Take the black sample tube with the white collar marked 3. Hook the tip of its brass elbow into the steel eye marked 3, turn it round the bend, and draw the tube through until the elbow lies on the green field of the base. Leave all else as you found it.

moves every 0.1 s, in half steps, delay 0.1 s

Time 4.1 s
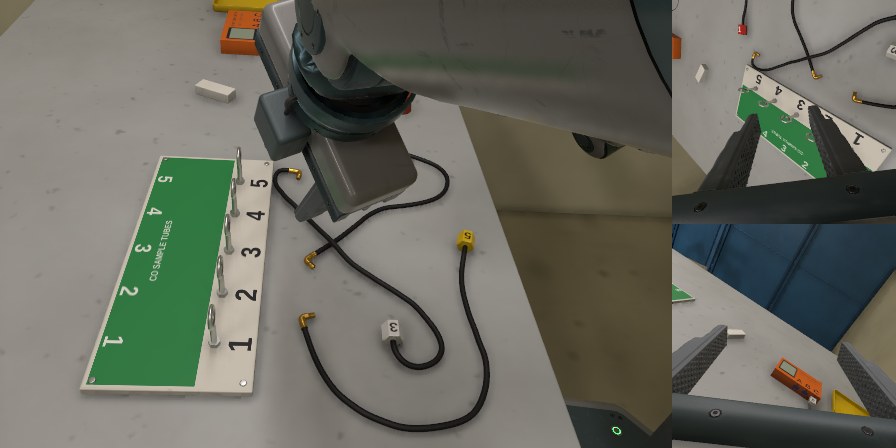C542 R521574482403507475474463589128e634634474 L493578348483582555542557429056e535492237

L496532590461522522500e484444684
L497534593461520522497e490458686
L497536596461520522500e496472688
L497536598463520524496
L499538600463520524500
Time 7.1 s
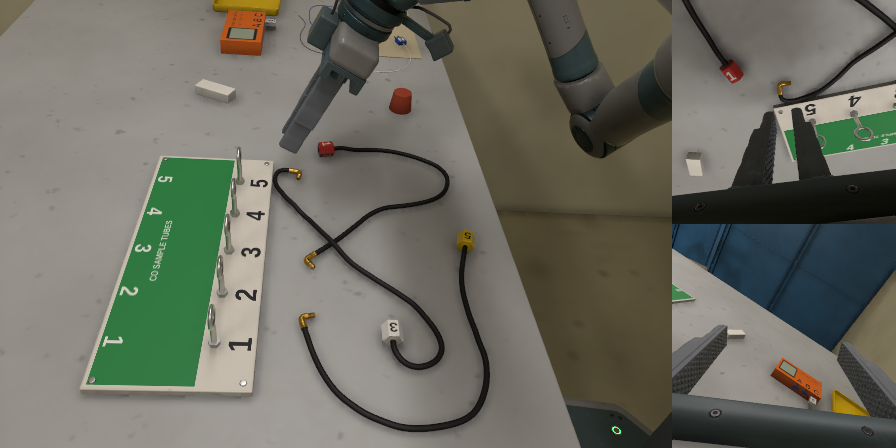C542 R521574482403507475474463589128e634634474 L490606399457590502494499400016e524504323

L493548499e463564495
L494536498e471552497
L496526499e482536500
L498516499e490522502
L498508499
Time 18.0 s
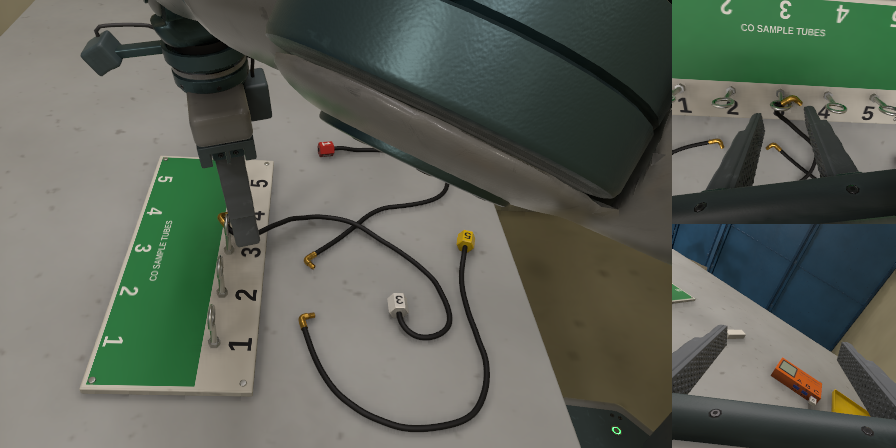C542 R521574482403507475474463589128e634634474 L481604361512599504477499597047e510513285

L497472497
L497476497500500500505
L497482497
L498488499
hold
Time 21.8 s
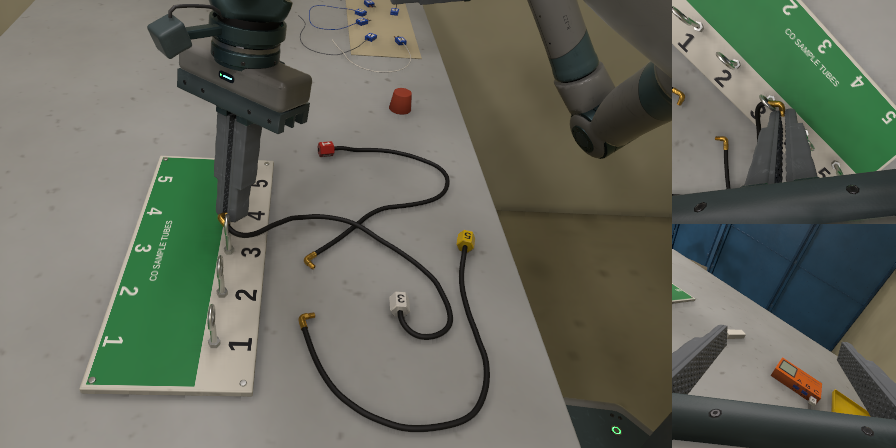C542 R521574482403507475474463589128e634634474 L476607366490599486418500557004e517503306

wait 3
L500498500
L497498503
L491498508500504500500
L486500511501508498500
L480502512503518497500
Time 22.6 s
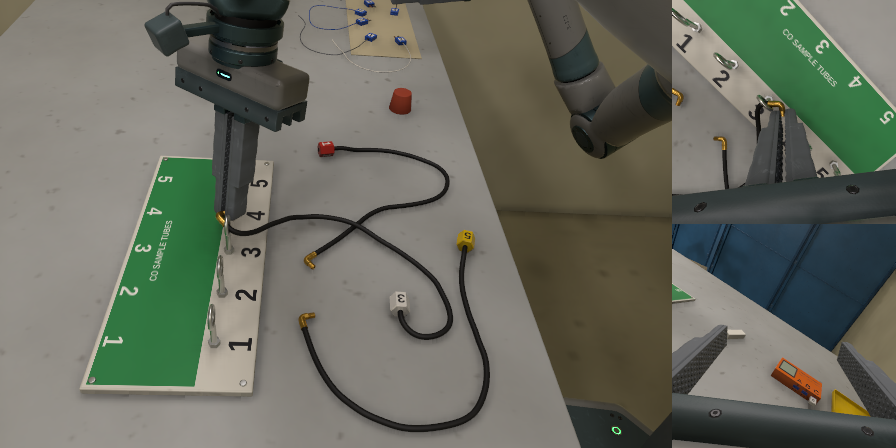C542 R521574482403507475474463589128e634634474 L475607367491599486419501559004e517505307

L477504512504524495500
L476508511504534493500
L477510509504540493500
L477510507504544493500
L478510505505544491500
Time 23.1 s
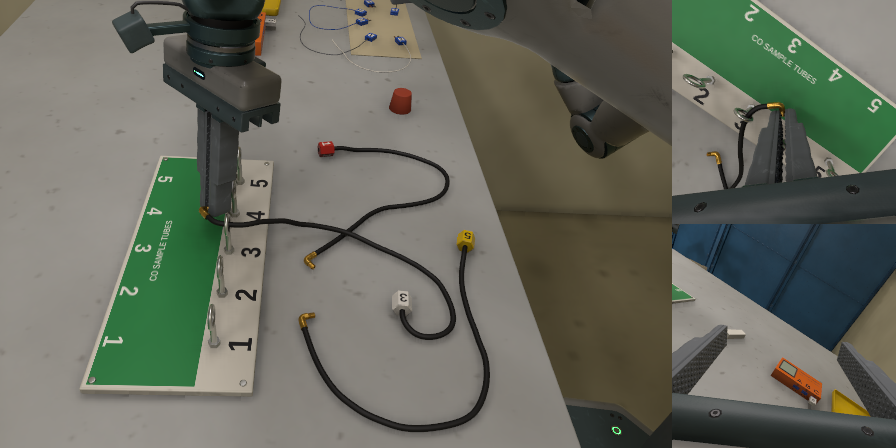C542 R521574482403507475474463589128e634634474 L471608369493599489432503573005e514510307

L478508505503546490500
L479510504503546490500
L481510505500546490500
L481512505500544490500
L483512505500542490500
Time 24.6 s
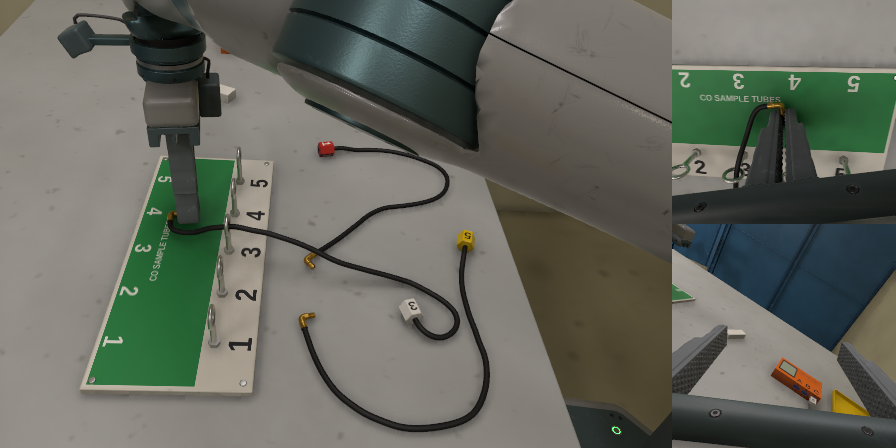C542 R521574482403507475474463589128e634634474 L463614372502600492483508598005e508526308

L503498497500500500513
hold
hold
hold
L501496498
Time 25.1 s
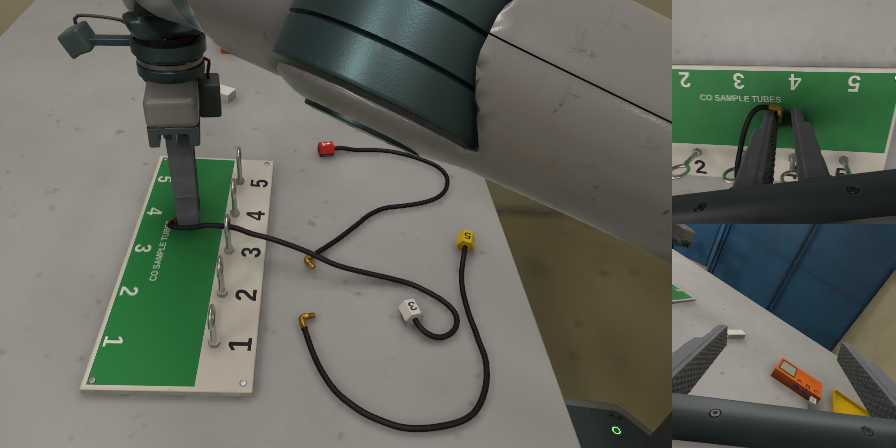C542 R521574482403507475474463589128e634634474 L463614372502600492483508598018e508526308

L501490498
L501480498500500503508
L503466500502500507500
L504448498501500514518
L504430498502502523500
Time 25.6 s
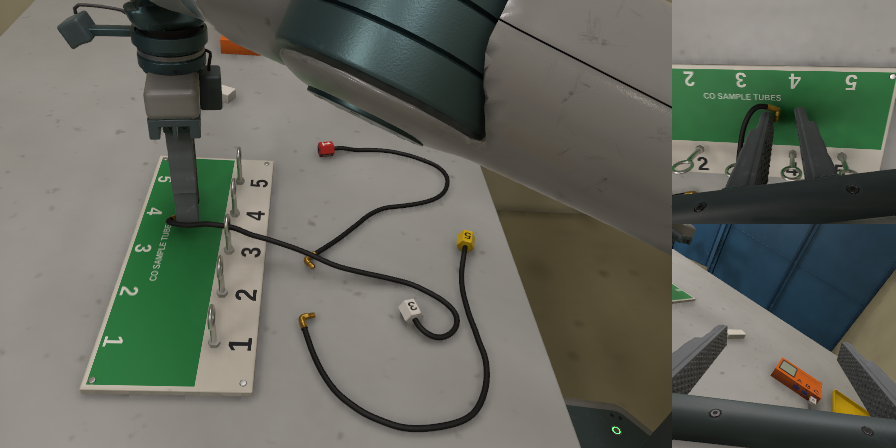C542 R521574482403507475474463589128e634634474 L463611372500600492482508598040e509524308

L507420498504502529515
L506420499505502532500
L506428499506502531505
L504446498504500524500
R501498498 L504464498502500517500
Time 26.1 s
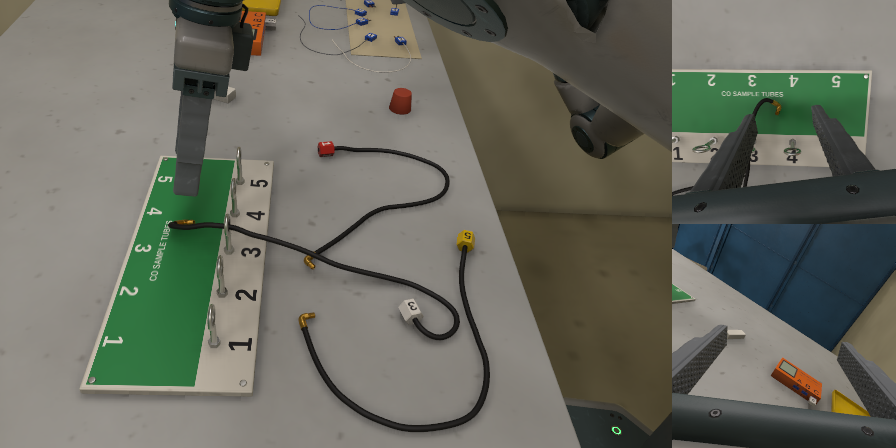C542 R521574482403507475474463589128e634634474 L464596372480598495483502598064e514509302

L504480498501500508500
hold
hold
hold
hold
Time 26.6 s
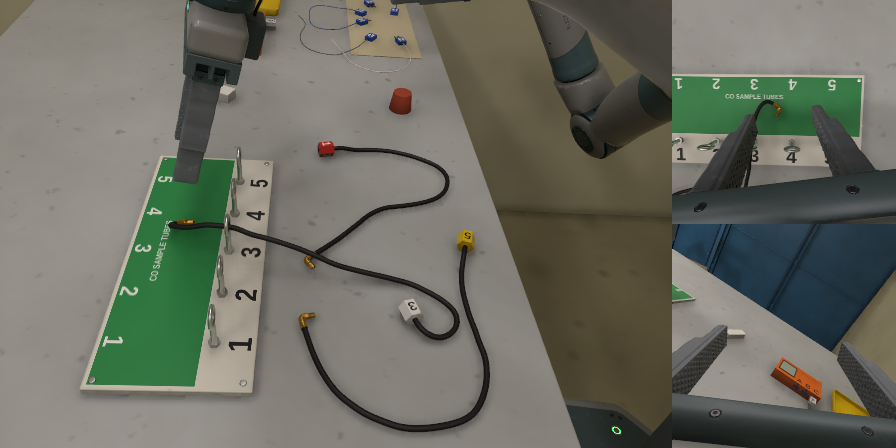C542 R521574482403507475474463589128e634634474 L464593372475597495483500598064e516504301

hold
hold
hold
hold
hold
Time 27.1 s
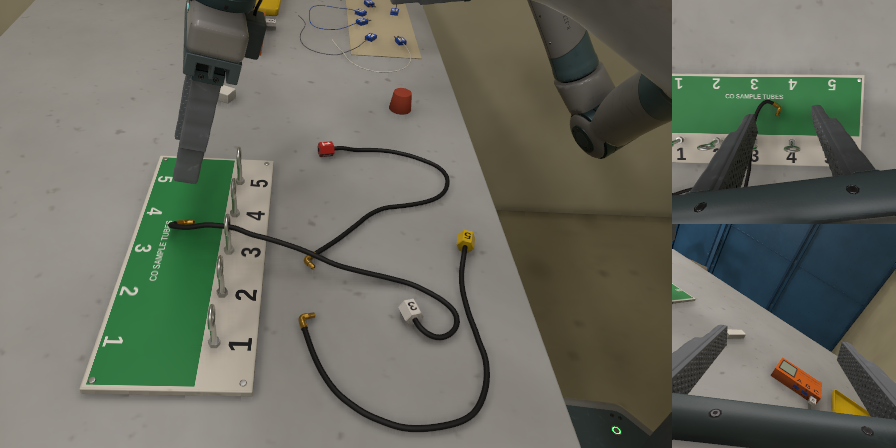C542 R521574482403507475474463589128e634634474 L464593372475597495483500598064e516504301

done
